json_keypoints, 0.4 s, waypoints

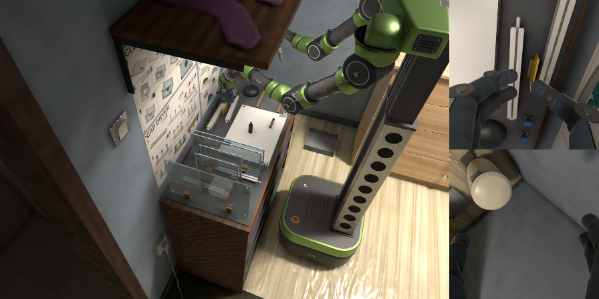R 561 -566 918, 16 -51 -84, 82 -40 41, 126, tips 0 -75 146, 12 74 147, -12 74 147. L 663 -42 916, -2 1 -100, 100 8 -2, 15, tips 0 17 145, 12 -16 146, -12 -15 147. Base. Camera 185 1222 2105, 23 -60 -76, -93 -36 0
{"right": {"points": [540.9, -504.2, 1018.9, 500.7, -536.3, 888.2, 620.5, -595.3, 947.4], "thumb": [0.0, -74.9, 145.6], "index": [11.5, 73.7, 146.7], "middle": [-11.5, 73.7, 146.7]}, "left": {"points": [665.1, -43.0, 1036.3, 680.0, -41.0, 915.9, 645.0, -43.7, 916.7], "thumb": [0.0, 16.7, 145.2], "index": [11.5, -16.0, 146.1], "middle": [-11.5, -15.2, 146.8]}, "base": [0.0, 0.0, 0.000]}

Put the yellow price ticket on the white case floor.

{"right": {"points": [540.6, -503.9, 1019.0, 500.5, -536.1, 888.2, 620.2, -595.1, 947.7]}, "left": {"points": [681.7, -52.7, 1034.1, 699.8, -52.9, 914.1, 663.5, -52.9, 914.1], "thumb": [0.0, 17.2, 145.5], "index": [11.5, -16.3, 146.2], "middle": [-11.5, -16.1, 147.1]}, "base": [0.1, -0.1, 0.000]}
